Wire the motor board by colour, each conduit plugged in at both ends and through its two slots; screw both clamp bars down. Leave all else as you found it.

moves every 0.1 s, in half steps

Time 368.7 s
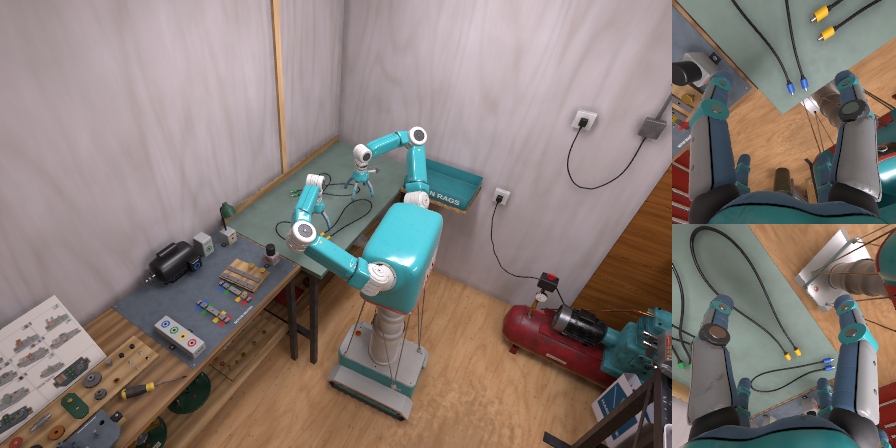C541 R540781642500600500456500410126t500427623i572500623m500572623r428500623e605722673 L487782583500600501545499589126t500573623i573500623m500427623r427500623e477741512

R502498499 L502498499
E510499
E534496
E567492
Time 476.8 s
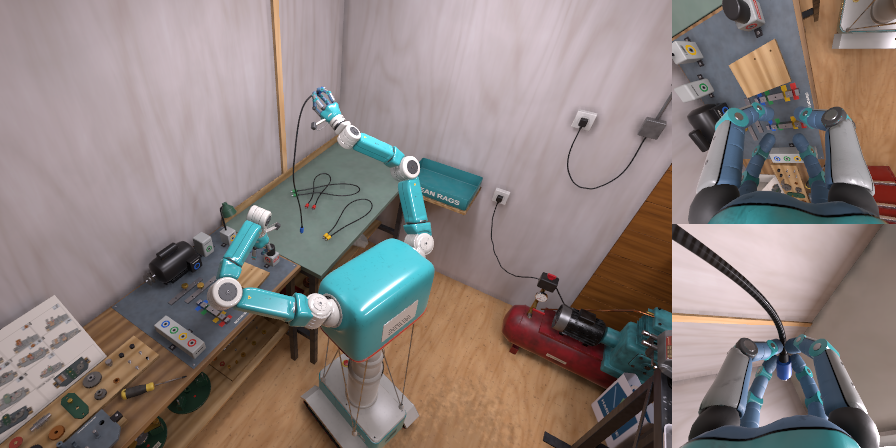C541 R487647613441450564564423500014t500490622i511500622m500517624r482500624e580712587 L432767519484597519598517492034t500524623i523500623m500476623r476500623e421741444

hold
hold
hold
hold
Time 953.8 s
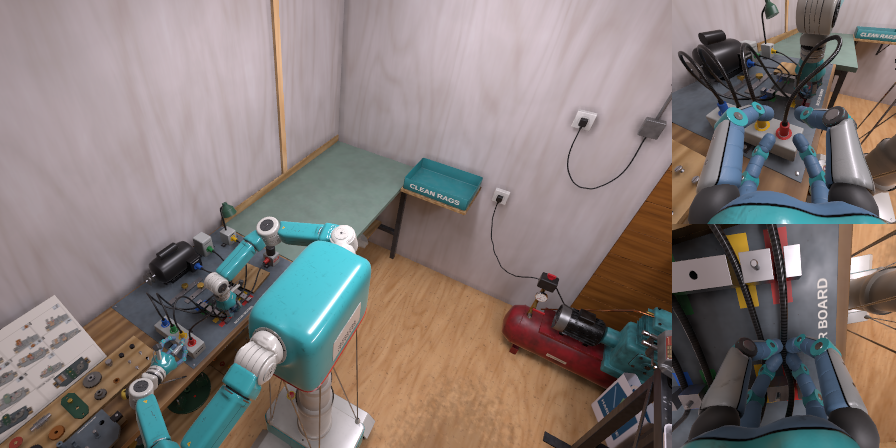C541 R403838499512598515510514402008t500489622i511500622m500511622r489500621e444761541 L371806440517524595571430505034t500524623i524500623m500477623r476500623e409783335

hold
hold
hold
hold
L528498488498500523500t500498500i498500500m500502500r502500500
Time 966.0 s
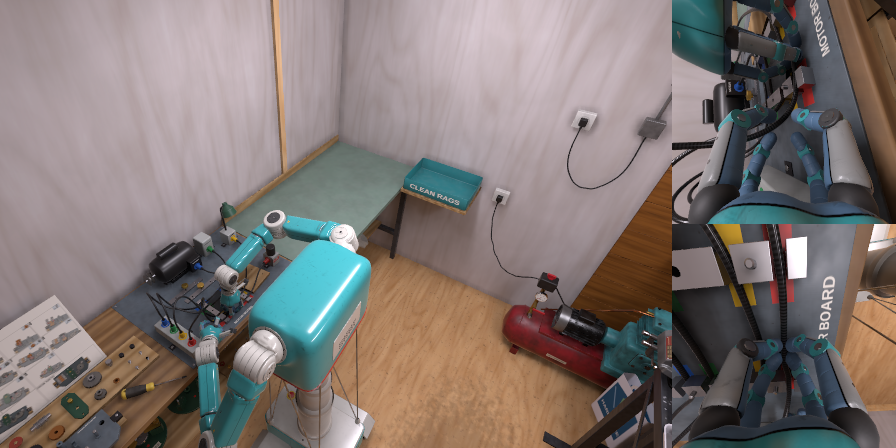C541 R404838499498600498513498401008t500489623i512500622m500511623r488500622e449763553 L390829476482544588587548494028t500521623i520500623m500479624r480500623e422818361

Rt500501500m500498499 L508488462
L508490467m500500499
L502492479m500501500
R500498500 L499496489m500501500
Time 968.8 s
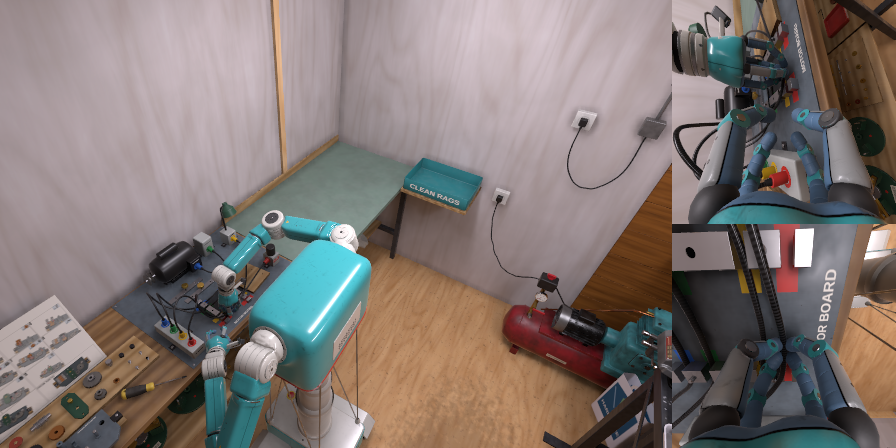C541 R403835498499600500519501402009t500489624i511500624m500511624r489500623e448761551 L401821460482543588587548494028t500521623i521500623m500479623r480500624e432811345

R500510491
hold
hold
R502504490
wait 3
L499498498
hold
L498498496
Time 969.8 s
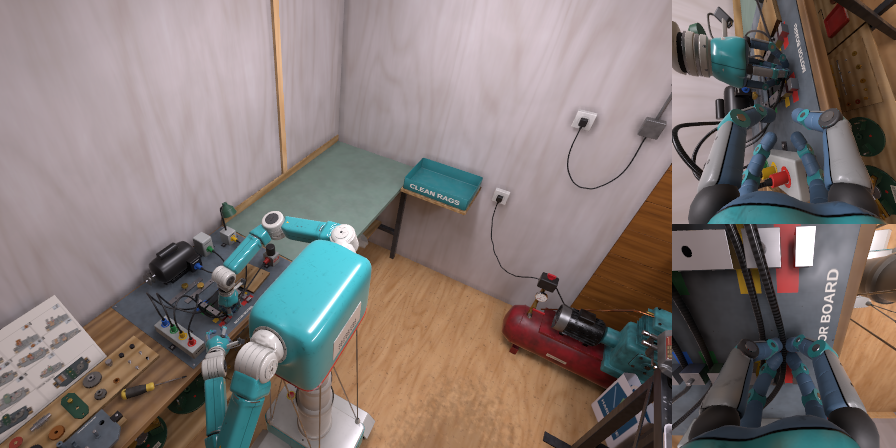C541 R403836498499600500518501402008t500489623i511500623m500511624r490500623e448761551 L401821460482543588587548494028t500521623i521500623m500479623r480500624e432811345

hold
hold
hold
R504502494
R505500497
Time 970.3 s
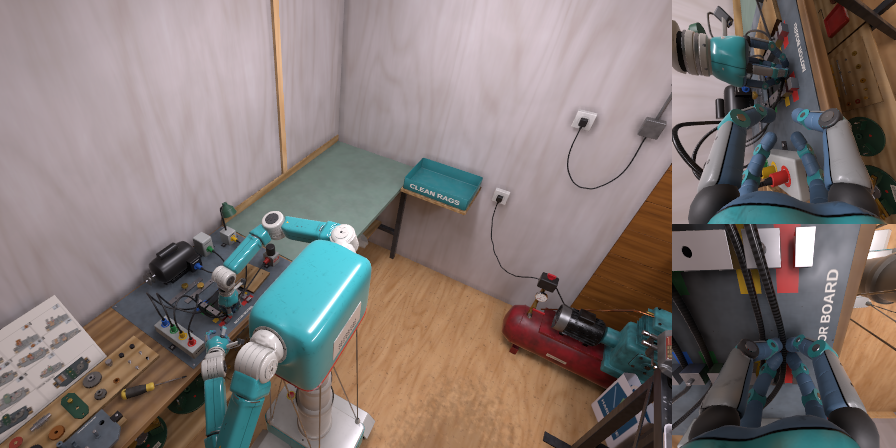C541 R403836498499600500519500402009t500489623i511500623m500511624r489500623e448761551 L401821460482543588587548494028t500521623i521500623m500479623r480500624e432811344

R506500499
R507500501
R507500505
R507498505
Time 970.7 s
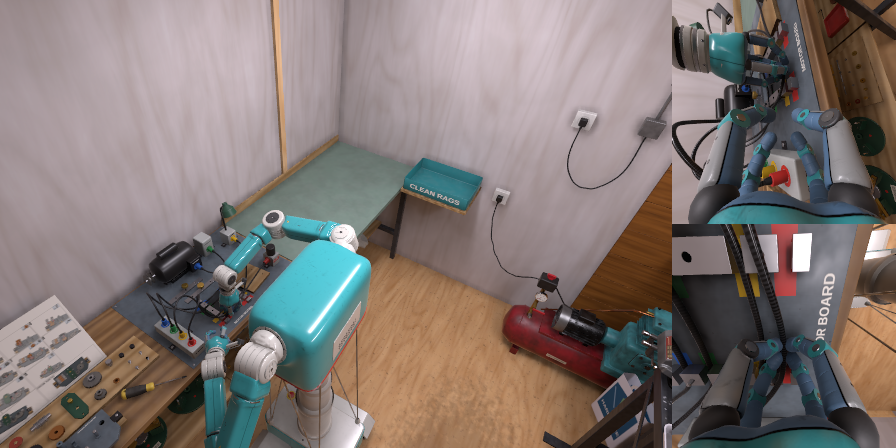C541 R404836498499600500519500402008t500489623i511500623m500511624r489500623e448761552 L401821460482543588587548494028t500521623i521500623m500479623r480500624e432811344

hold
R504498503
hold
hold
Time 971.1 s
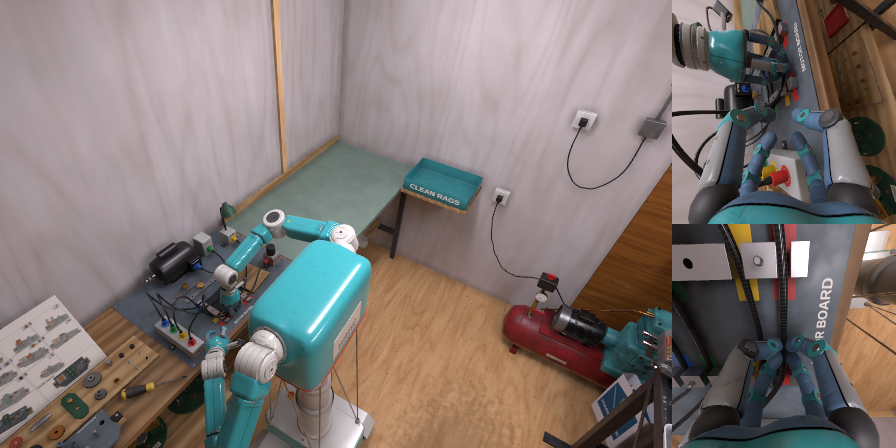C541 R404836499499600500519500402008t500489623i511500623m500511624r489500623e449761553 L401821460482543588587548494028t500521623i521500623m500479623r480500624e432811344

hold
hold
hold
hold
R502498504 L502498504 B500500501
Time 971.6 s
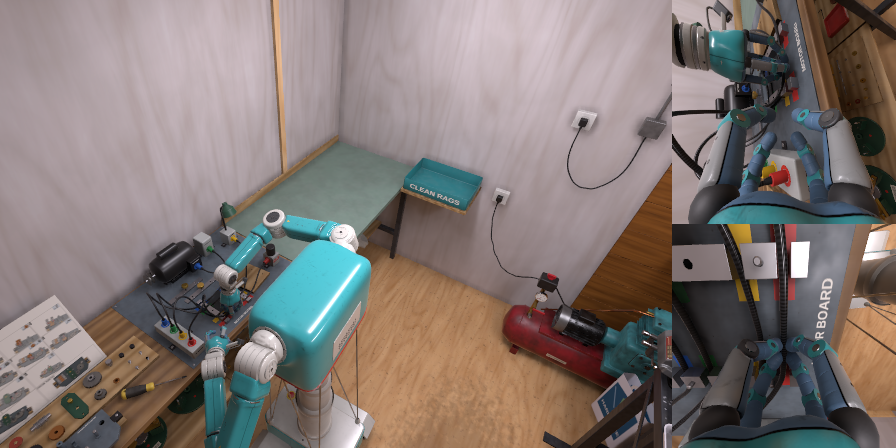C541 R404836499499600500519500402008t500489623i511500623m500511624r489500623e449761553 L401821460482543588587548494028t500521623i521500623m500479623r480500624e432811344

R502498504500502500500 L502498504500502500500 B500500504
R505498504 L502498504 B500500508
R505498504 L502498504 B500500512
R506498504500502500500 L503498505500502500500 B500500515
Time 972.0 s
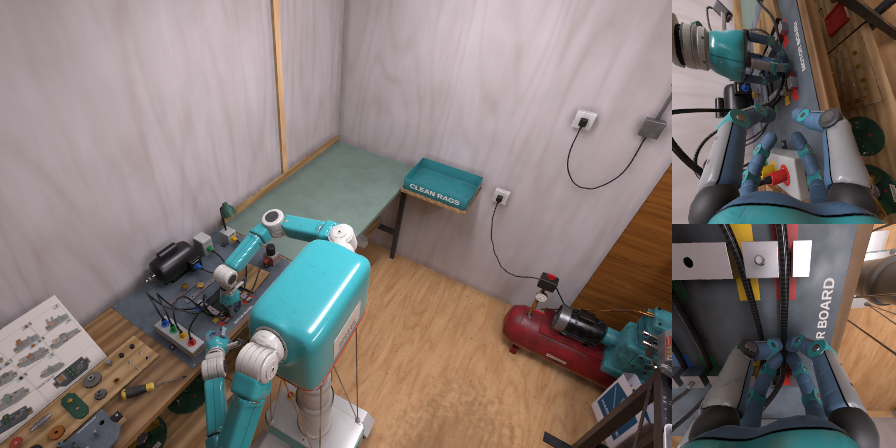C541 R404836499499600500519500402008t500489623i511500623m500511624r489500623e448761553 L401821459482543588587548495028t500521623i521500623m500479623r480500624e433811344

R508498507500504500500 L503498510500504500500 B500501517
R508498512500504500500 L502498513500504500500 B500502519
R508498516500506500500 L500498515500506500500 B500502520
R509498516500508500500 L502498519500508500500 B500503521
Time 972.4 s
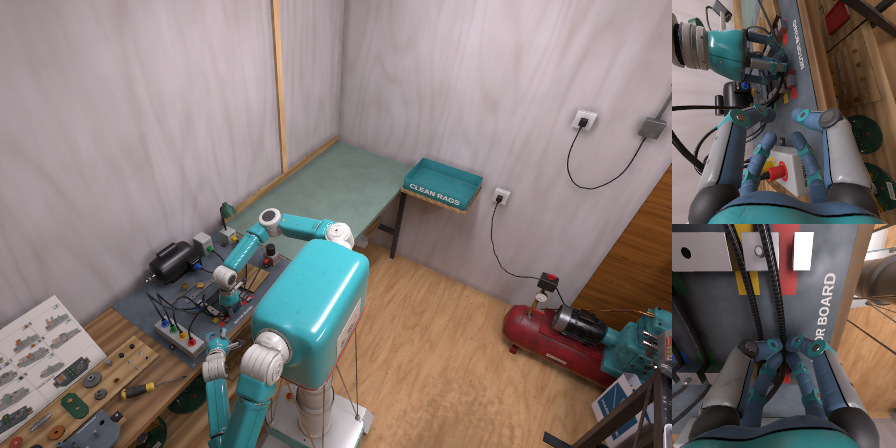C541 R403836498499600500521500402008t500489623i511500623m500511624r489500623e444761554 L401821458480543588588548496028t500521623i521500623m500479623r480500624e435812344

R512498517500508500500e507492517 L502496521500508500500 B500504522
R514498518500508500500 L502498521500508500500 B500504523
R514498518500508500500 L500498522501508502500 B501505524
R513498519500508500500 L500496523503508501500 B501506524
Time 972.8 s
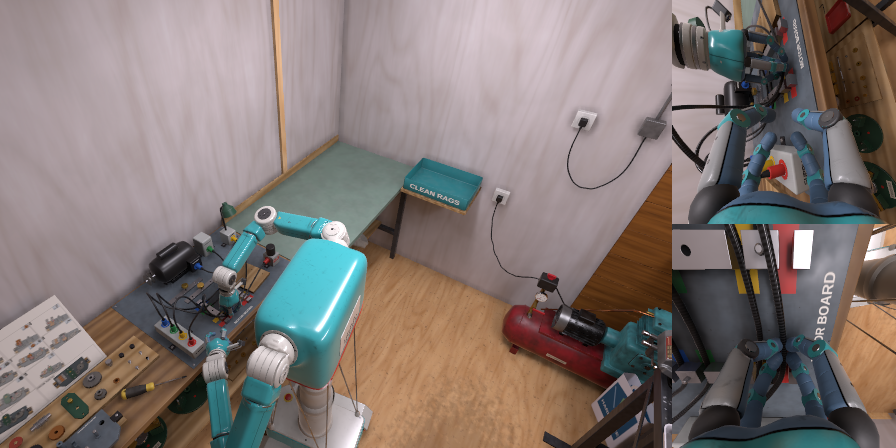C541 R403836498499600500521500402008t500489623i511500623m500511624r489500623e439760556 L401821458479543588587549497028t500521623i521500623m500479623r480500624e438812344

R511498519500508500500 L500498525502508499500 B500507523
R513498519500510500500 L500498525500510500500 B500508522
R514498519498510501500 L503496522500510500500 B500508522
R511500517498508501500 L502498520500508500500 B500509520
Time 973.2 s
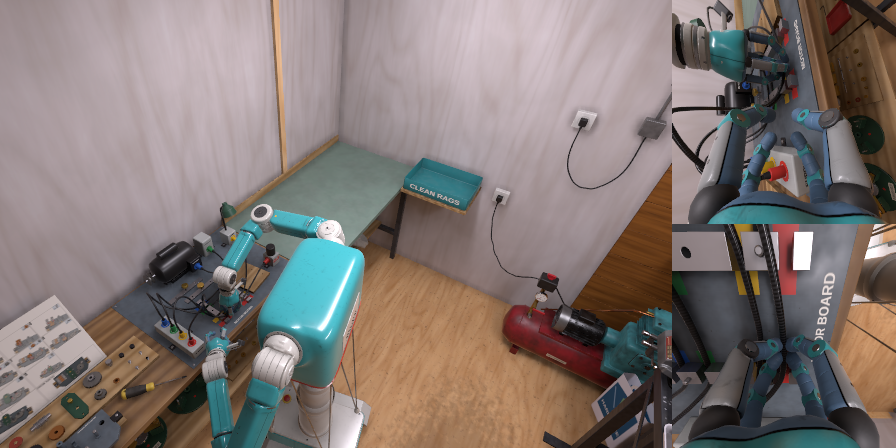C541 R403836498499600500521500402008t500489623i511500623m500511624r489500623e436759559 L401821458480543588587548496028t500521623i521500623m500479623r480500624e439813345

R511498518500508500500 L502498520500508500500 B500510519
R512498515500508500500 L501496518500508500500 B501511517
R512498516500506500500 L502498518500508500500 B502511516
R510498514500506500500 L504498516500506500500 B502512512
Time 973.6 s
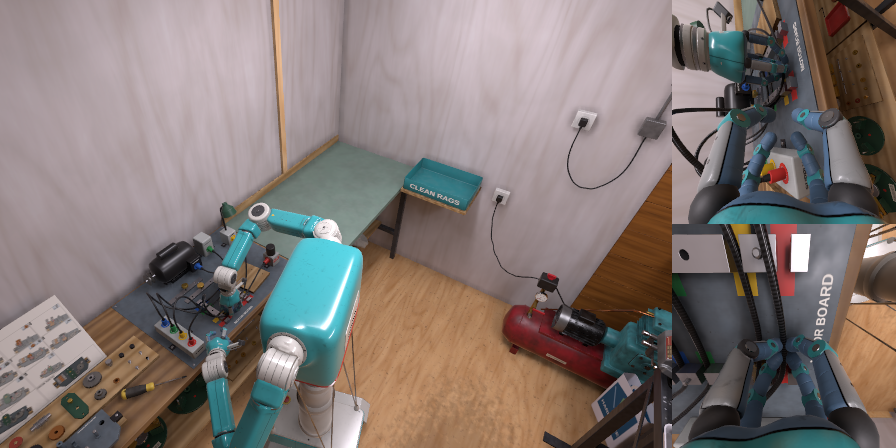C541 R404836498499600500520500402008t500489623i511500623m500511624r489500623e433759561 L401821459481543588587548495028t500521623i521500623m500479623r480500624e440812346

R509498512500506500500 L501496514500504500500 B502513508
R510498510500504500500 L502496510500504500500 B502513507
R508498509 L504498507500504500500e496504509
R506498507500502500500 L501498506e497504507
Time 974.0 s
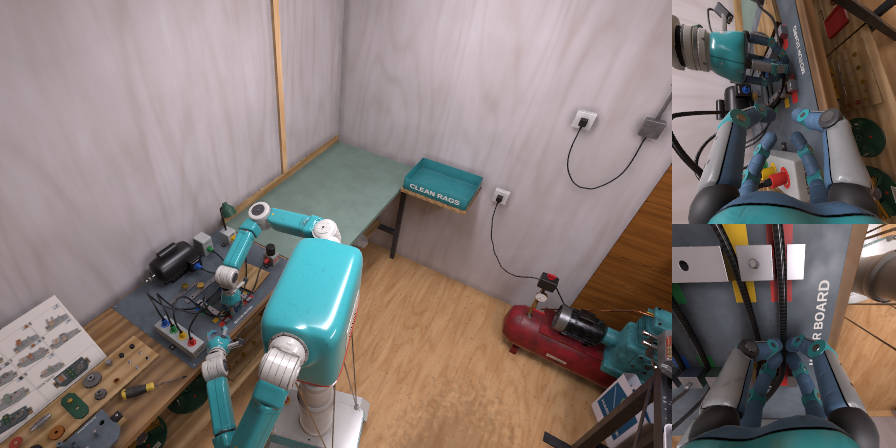C541 R405836499499600499519500402008t500489623i511500623m500511624r489500623e433759562 L402821460482543589587548494028t500521623i521500623m500479623r480500624e440813347

R505498505 L501498504500502500500e497500505
R505498505502502500500 L501498504e496498503
Le496500503
L502498502
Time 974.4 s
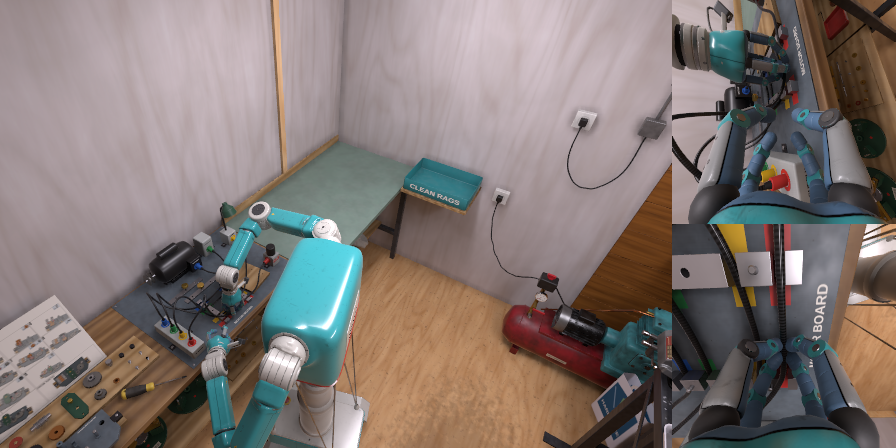C541 R406836500499600500518500402008t500489623i511500623m500511624r489500623e433759563 L402821461483543589587548493028t500521623i521500623m500479623r480500624e439813348

hold
hold
hold
L484490510506496501500t500498499i498500499m500502499r504500499 B500500500
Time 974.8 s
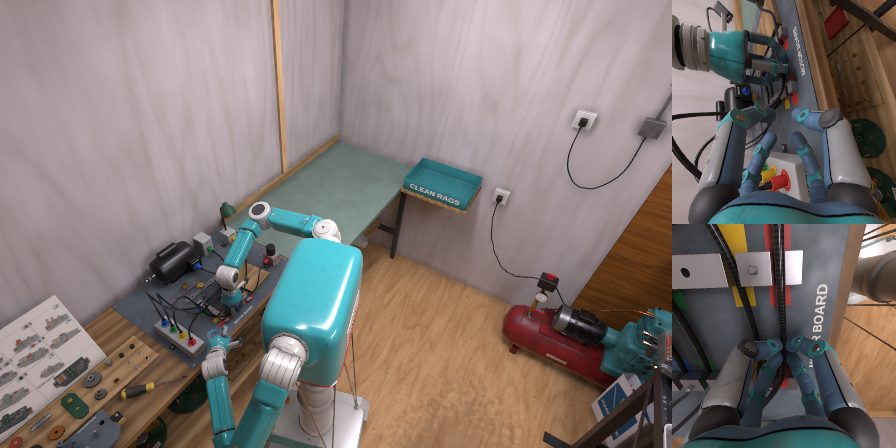C541 R406836500499600500518500402008t500489623i511500623m500511624r489500623e433759563 L402821461483543589587548493028t500521623i521500623m500479623r480500624e439813348

L467482519511494502500t500494497i493500497m500508497r509500496
L465478519513492502500t500498499i498500499m500502499r503500498
L462482522513492502500t500495498i494500498m500506498r507500497
L462484526511492502500t500494497i491500496m500509496r509500496
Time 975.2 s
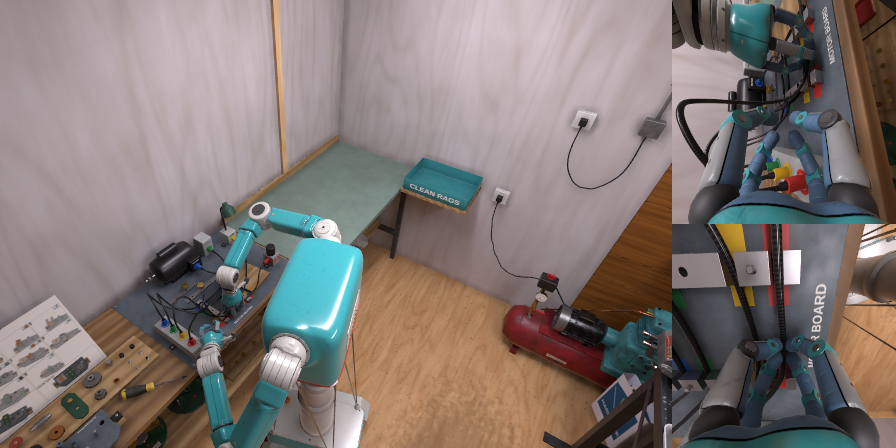C541 R406836499499600500518500402008t500489623i511500623m500511624r489500623e433759562 L393817466477534591587549504019t500516621i516500621m500484621r486500621e438815353

L471486526509494502500t500492497i489500495m500511495r511500495
R504496501 L480492531506496501500t500505502i505500502m500495502r494500502
L482500534504498501500t500507504i508500505r490500505
L487502535i509500505m500491505r489500505
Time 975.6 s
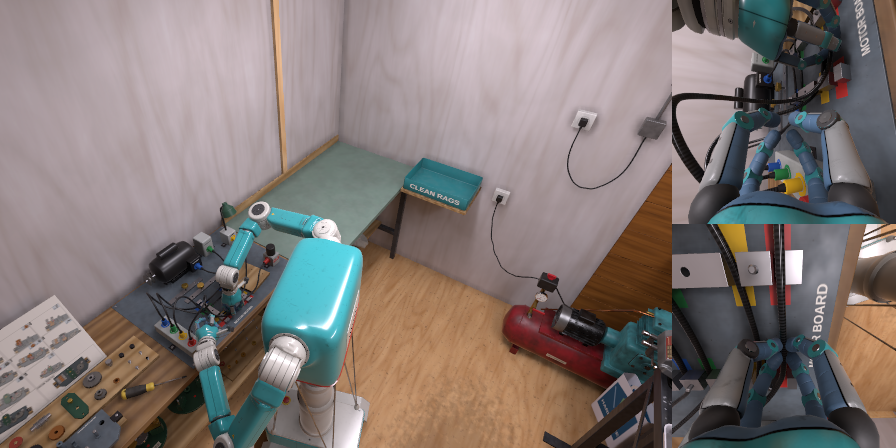C541 R405836499499600500518500402008t500489623i511500623m500511624r489500623e433759563 L387816473474529592586550508020t500518622i516500622m500484622r485500622e434817360

L492504532
L496502521
L500500508
hold
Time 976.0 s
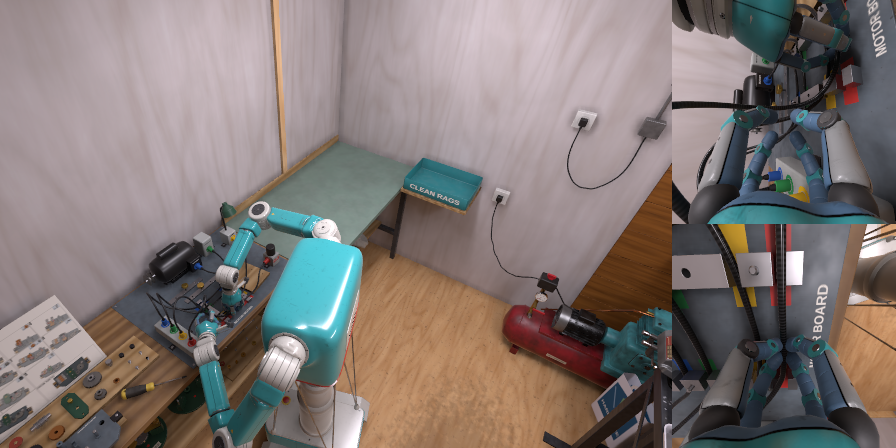C541 R406836500499600500518500402008t500489623i511500623m500511624r489500623e433759563 L386817477474529592586550508024t500519623i518500623m500481623r482500623e433818365

R502498500
L502496500
R502498498
hold
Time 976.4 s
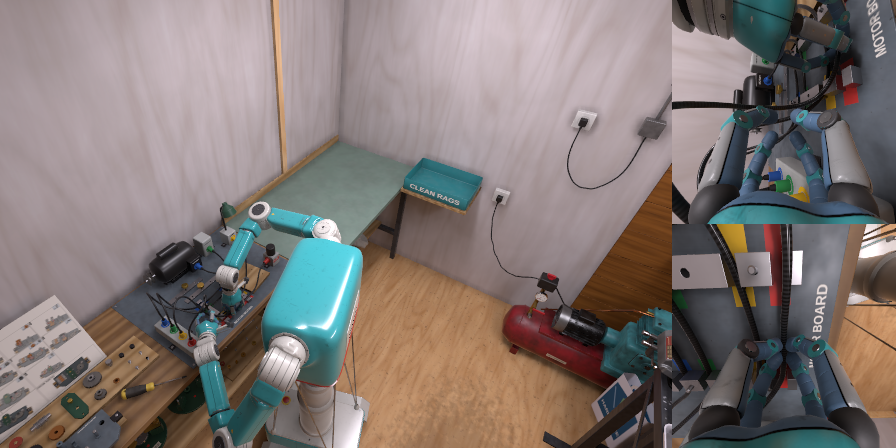C541 R406836500499600500518500402008t500489623i511500623m500511624r489500623e433759563 L386817477474530592586550508024t500519623i518500623m500481623r482500623e432818365

hold
hold
hold
hold
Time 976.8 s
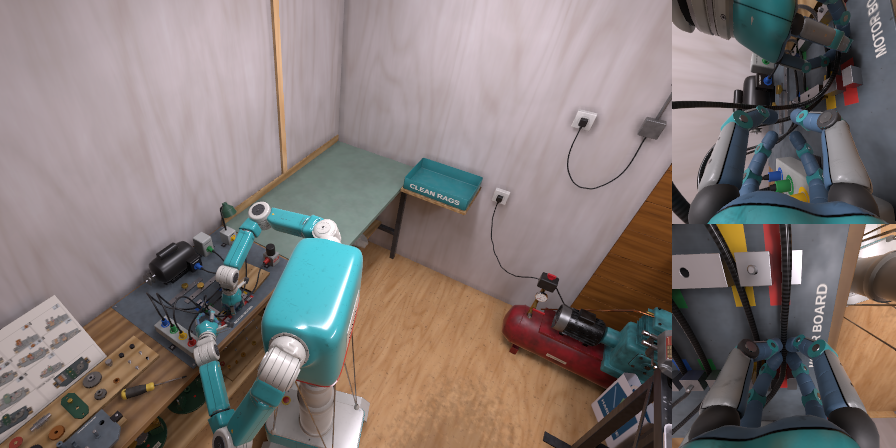C541 R406836499499600500518500402008t500489623i511500623m500511624r489500623e433759562 L386817477474530592586550508024t500519623i518500623m500481623r482500623e432818365

L497502517500500502500
L490506533503500505500
L489506537504502507500
L490506533501502506500
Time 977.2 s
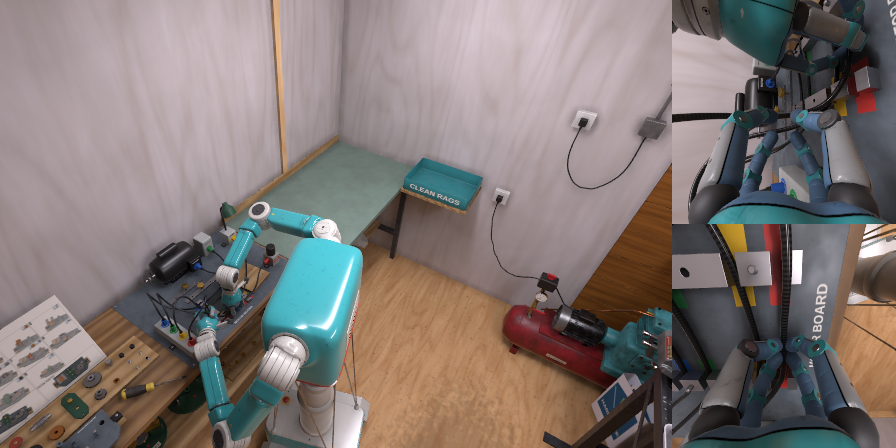C541 R406836499499600500518500402008t500489623i511500623m500511624r489500623e433759562 L384818483474527593584553508024t500519623i518500623m500481623r482500623e431818369

L492506528501500504500
L494506528501500504500
L495504524
L496502519t500495500i496500500m500505500r504500500
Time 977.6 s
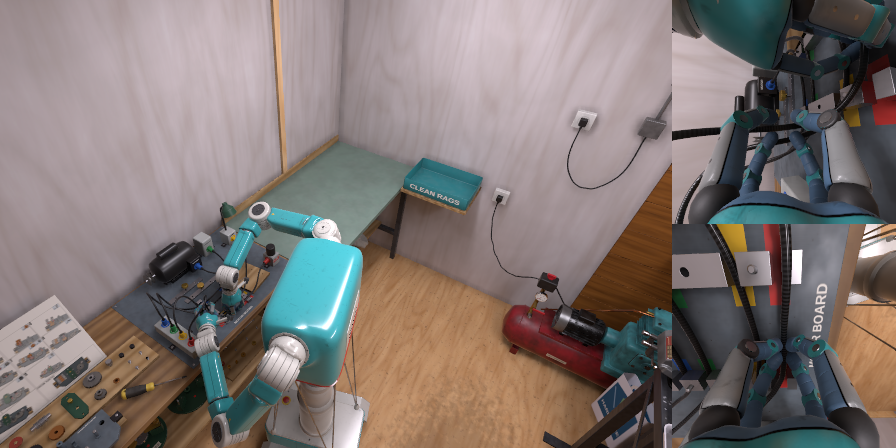C541 R406836499499600500518500402008t500489623i511500623m500511624r489500623e433759562 L382820489474526593583555508024t500519623i518500623m500481623r482500623e429819375

L497502513t500494500i495500500m500506500r505500500
L500500508t500494500
Lt500494500i495500500m500506500r505500500
Lt500495500i495500500m500506500r505500500
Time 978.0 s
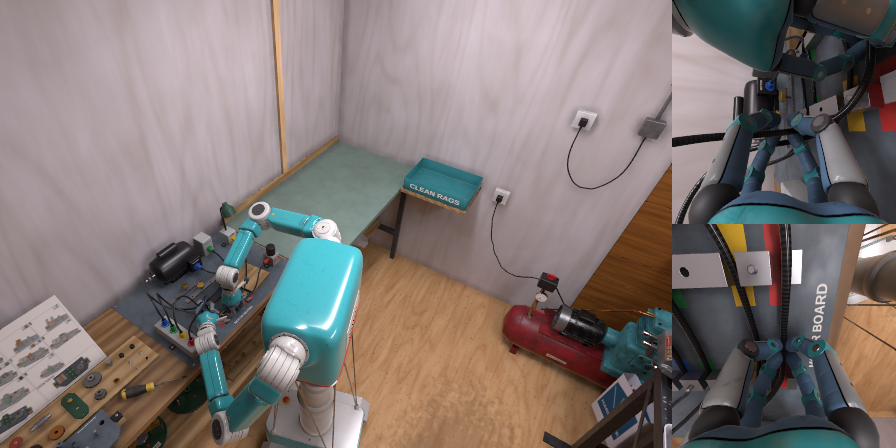C541 R406836499499600500518500402008t500489623i511500623m500511624r489500623e433759562 L382821491474526593583555508011t500512624i513500623m500488624r487500623e428819377

Li495500500r505500500
Lt500496498i495500498m500506497r505500498
Lt500492496i490500495m500511494r511500495
Lt500489494i488500493m500514492r514500492
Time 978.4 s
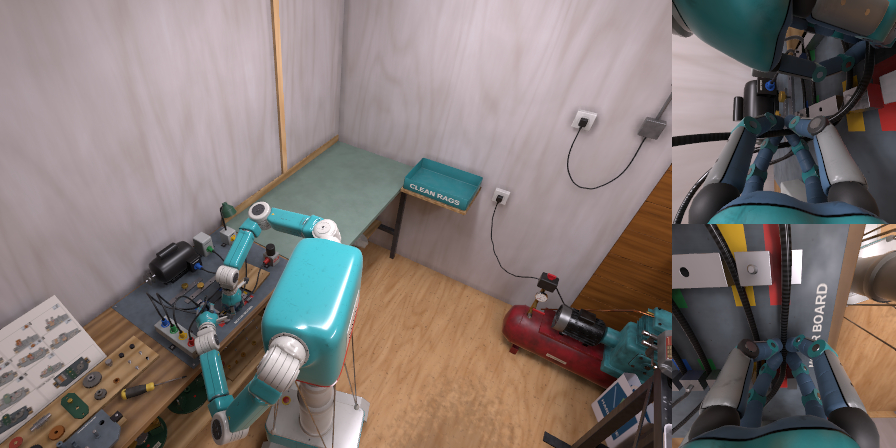C541 R406836499499600500518500402008t500489623i511500623m500511624r489500623e433759562 L382821490474526593583555508004t500509623i508500622m500492622r490500623e428819377

Lt500490495m500512493r512500493
Lr512500493
Lr511500494
Lt500492496i492500496m500510495
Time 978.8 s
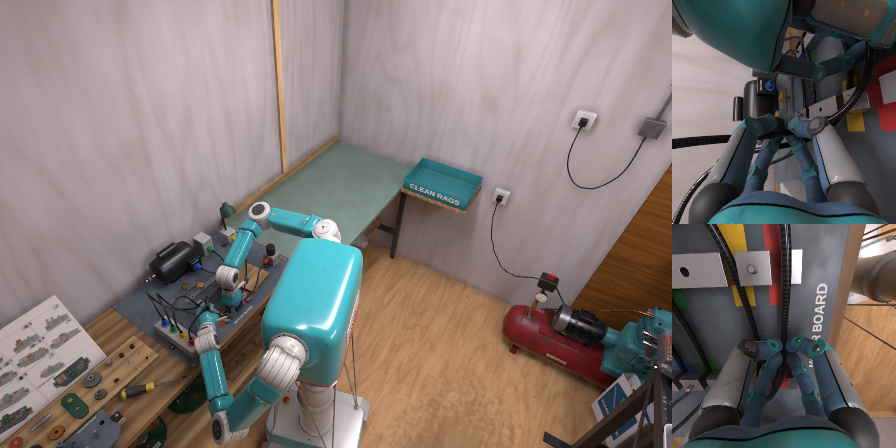C541 R406836499499600500518500402008t500489623i511500623m500511624r489500623e433759562 L382821490474526593583555508001t500508623i506500621m500494622r491500622e428819377

Lt500496498i496500498m500505497r506500497
Lt500503499i505500500m500496500r498500499
Lt500509500i510500502m500490501r493500501
Lt500509501i511500502m500489502r492500501
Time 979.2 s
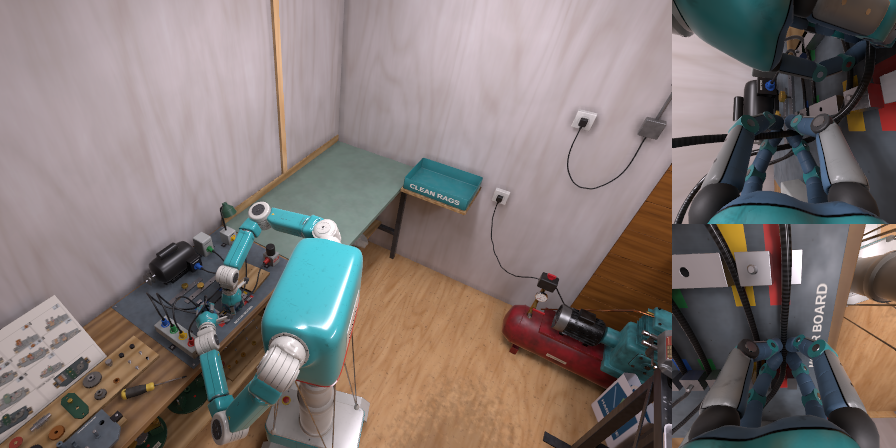C541 R406836499499600500518500402008t500489623i511500623m500511624r489500623e433759562 L382820490474526593583555508010t500513622i511500622m500489622r488500622e428819377

Lt500508501r493500501
Lt500503501i504500501r496500501
Lm500498500
hold
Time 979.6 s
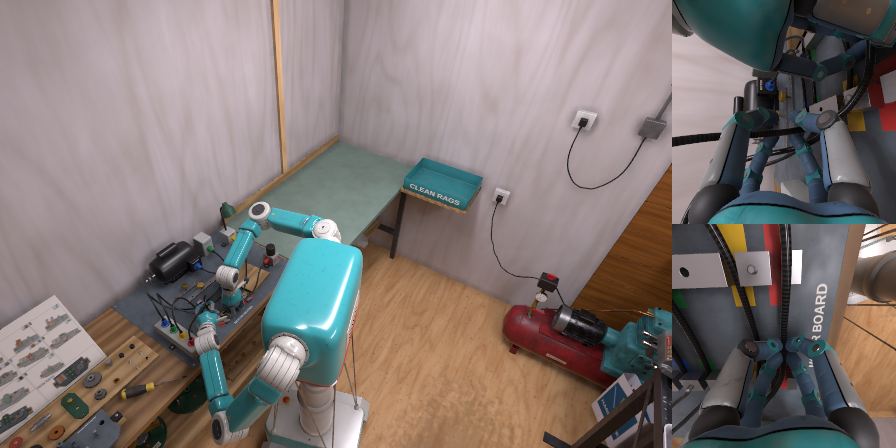C541 R406836499499600500518500402008t500489623i511500623m500511624r489500623e433759562 L382820490474526593583555508022t500518624i517500623m500483623r483500623e428819377

L502496498
L503496495
L503496493
L503496493
